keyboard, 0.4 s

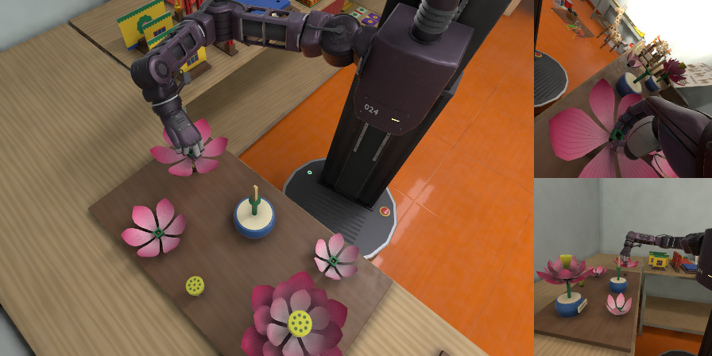R -160 645 460, -9 99 -5, 70 3 -72, 14, tips 13 26 105, 20 52 105, 6 53 105, -8 35 48, -18 34 43. Base. Camera 752, 3 86 52, 100 -4 0

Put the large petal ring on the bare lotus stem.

> d50 r72 s46 k6 q2 j6 x14 little 0 1 -1
